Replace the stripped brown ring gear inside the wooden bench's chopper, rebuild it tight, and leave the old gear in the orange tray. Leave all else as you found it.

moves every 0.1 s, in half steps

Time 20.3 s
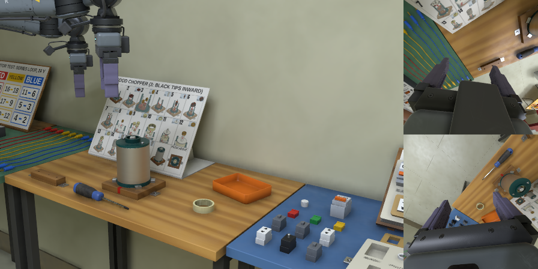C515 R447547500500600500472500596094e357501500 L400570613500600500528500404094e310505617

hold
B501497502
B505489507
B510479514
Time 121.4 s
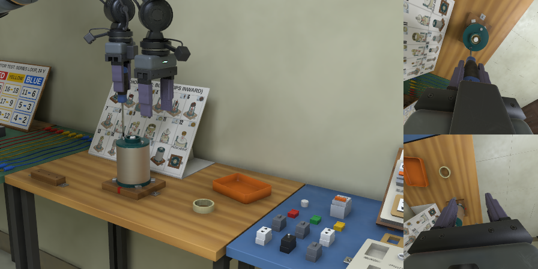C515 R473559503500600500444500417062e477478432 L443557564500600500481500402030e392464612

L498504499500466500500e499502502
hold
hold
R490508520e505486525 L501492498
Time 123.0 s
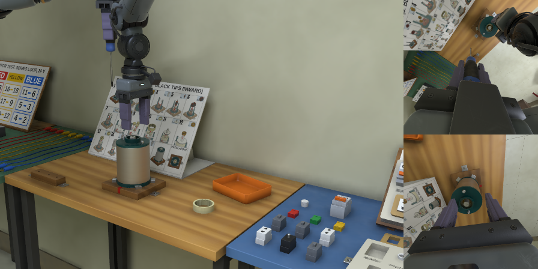C515 R453581552500600500444500417062e476478491 L432523582500600500492500400030e365438616

R483520546 L467500552500502500500
R490510522 L483500527500502500500
L495500508
hold
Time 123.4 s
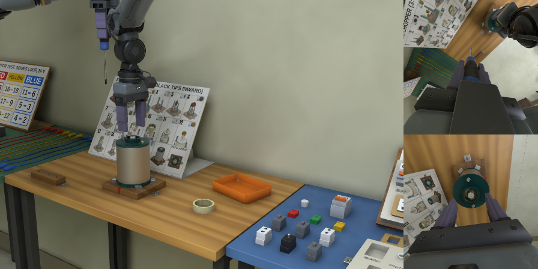C515 R450584559500600500444500417062e474481497 L427523590500600500491500400030e359439620

hold
R503522499
R502542497500502500500
R500542496
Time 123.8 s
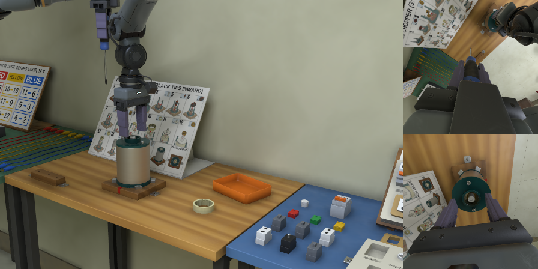C515 R451589558500600500443500418062e474484498 L427523590500600500491500400030e360439620

R501530498
R500516500
hold
hold
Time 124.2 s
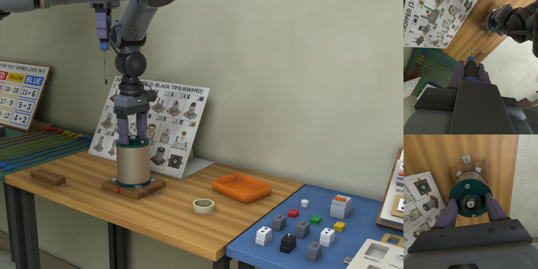C515 R451593558500600500443500418062e474487498 L427523590500600500491500400030e360439620

R500500500500500500468
hold
hold
hold
hold
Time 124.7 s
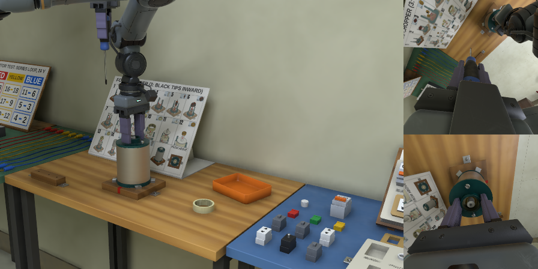C515 R451593558500600500443500418043e474487498 L427523590500600500491500400030e360439620

hold
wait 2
R500484500
R502464497e500472493
R508450484e505460477
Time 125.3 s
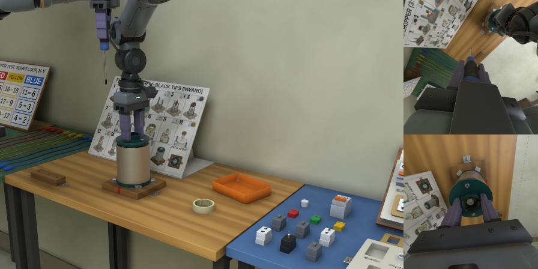C515 R451589558500600500443500418043e474484498 L427523590500600500491500400030e360439620

R515448465
R528468435
R534490413
R538508403
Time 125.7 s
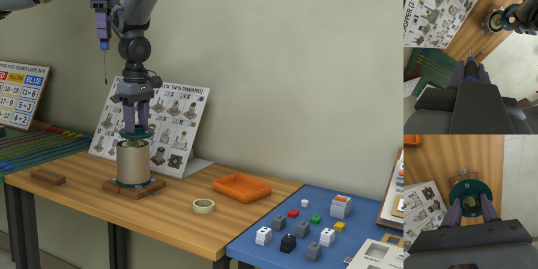C515 R456582545500600500443500418043e479478483 L427523590500600500491500400030e359439620

R539520406e520502409
R533542414e514516426
R530560424e511530438
R522578443e509548456
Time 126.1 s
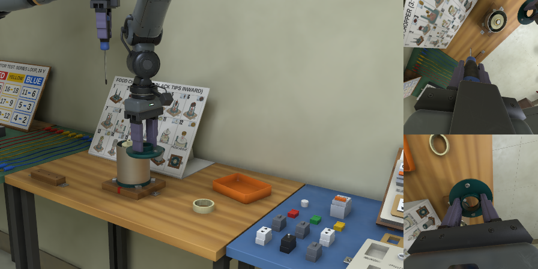C515 R464590525500600500443500418043e482482466 L427523590500600500491500400030e360439620

R516592460e508574469
R508600479
R504600490501498498500
R501594498
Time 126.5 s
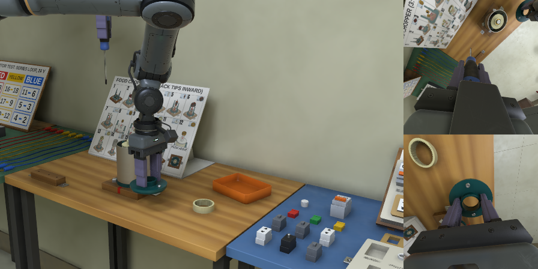C515 R466612520500600500444500417043e483498463 L427523590500600500491500400030e360439620

R502580501
R502554501e494546501
R500530500500500500519e495534497
R501512498e498516496
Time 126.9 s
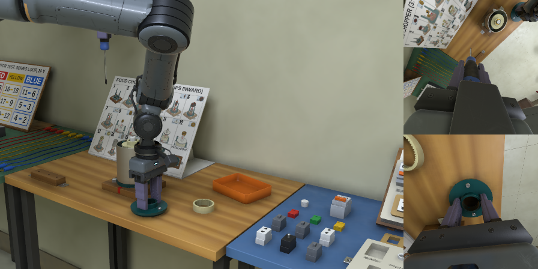C515 R466625520500600500444500417043e482508465 L427523590500600500491500400030e360439620

hold
hold
hold
hold
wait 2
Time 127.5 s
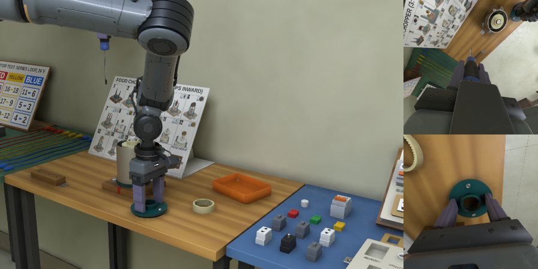C515 R466625519500600500444500417062e482509465 L427523590500600500491500400030e360439620

R500474500
R499444502
R501418503
R500404504e505442484
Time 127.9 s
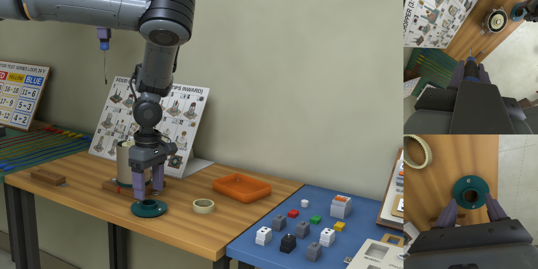C515 R466614520500600500444500417062e483502461 L427523590500600500491500400030e360439620

R494400513e503440495
R488402526500500500490e501444510 Le500498500
R482414548
R475428565
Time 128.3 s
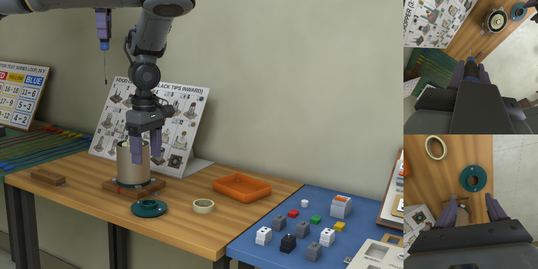C515 R464593526500600501444501417062e483490463 L427523589500600500491500400030e360439620

R467448581
R464466591
R461482594
R461492594e472494596
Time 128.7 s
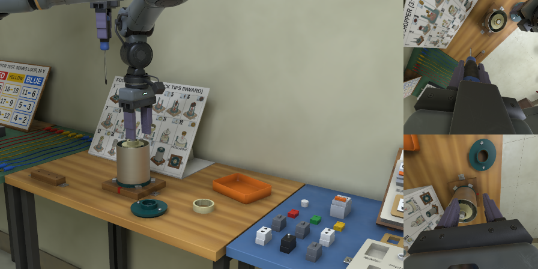C515 R456584545500600500444500417052e480487482 L427523590500600500491500400030e360439620

R468498579 Le499498497
R478498557500500500500
R488498530
R495502508
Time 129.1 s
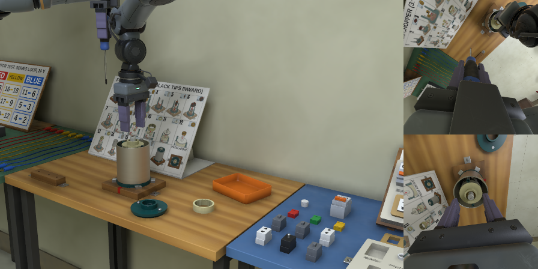C515 R451584558500600500444500417052e475486495 L427523590500600500491500400030e360439619

R500500500
hold
R502502501
R500516500
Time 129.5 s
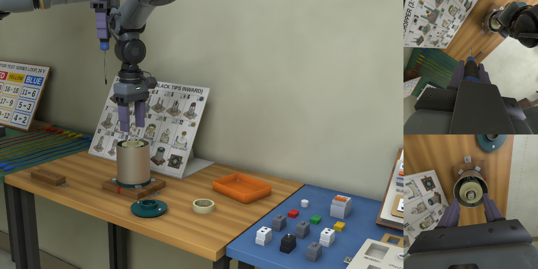C515 R451584558500600500444500417052e475486495 L427523590500600500491500400030e359439620

R500530500
R499538502
R500536500
R500528500
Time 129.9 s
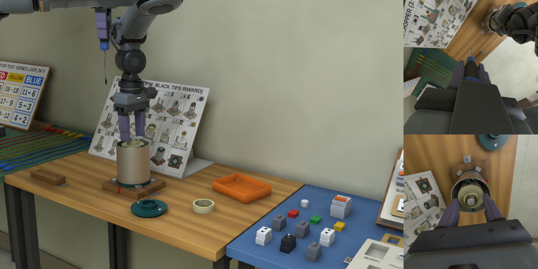C515 R451592558500600500444500417052e475491497 L427523590500600500491500400030e359439620

R500520500
hold
hold
R502498501500502500468
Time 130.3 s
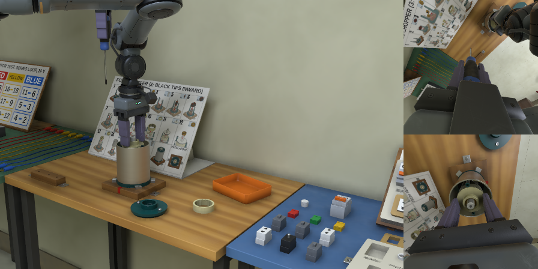C515 R451594558500600500444500417052e475493497 L427523590500600500491500400030e359439620

R500500500
R500500500500500500500
hold
hold
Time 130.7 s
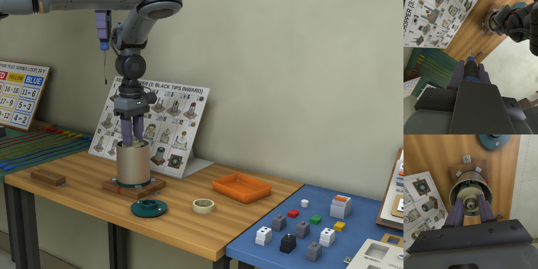C515 R451594558500600500443500418034e475493497 L427523590500600500491500400030e359439620

hold
hold
hold
R500484500
R500466500
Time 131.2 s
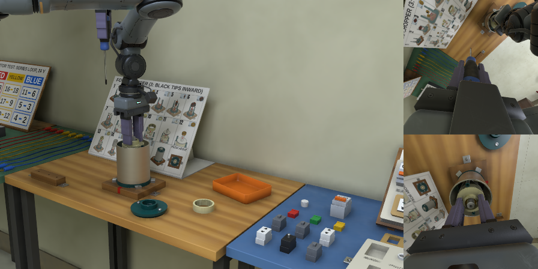C515 R451593558500600500443500418033e475492497 L427523590500600500491500400030e359439620

R501450498
R505442492e501448487
R522450469e507440467
R540466445e518458438
